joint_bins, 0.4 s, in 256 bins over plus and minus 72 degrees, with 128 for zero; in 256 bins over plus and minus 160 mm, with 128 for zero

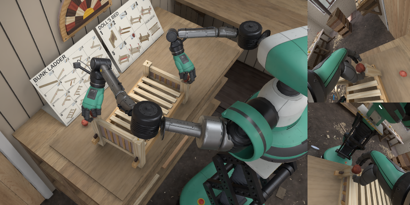R joints 85 3 -93 50 118 -107 -127, 445 9 211, -1 1 -100, -100 6 1, 40, tips 15 19 124, 24 74 125, 6 74 125, -9 40 66, -21 39 60. L joints 105 48 -115 64 76 -105 129, 519 480 276, 0 0 -100, 47 -88 0, 39, tips 15 -20 124, 24 -74 126, 6 -74 125, -10 -40 66, -22 -39 60. Torso joints 370. Base. Camera -172 722 1320, 44 -37 -82, -64 -77 0

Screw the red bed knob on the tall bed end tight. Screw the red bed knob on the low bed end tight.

128 126 128 125 127 126 125 105 128 128 128 128 128 128 128 128 128 128 128 128 128 128 128 127 126 128 125 129 127 129 104 128 128 128 128 128 128 128 128 128 128 128 128 128 128 128 128 128 128 128
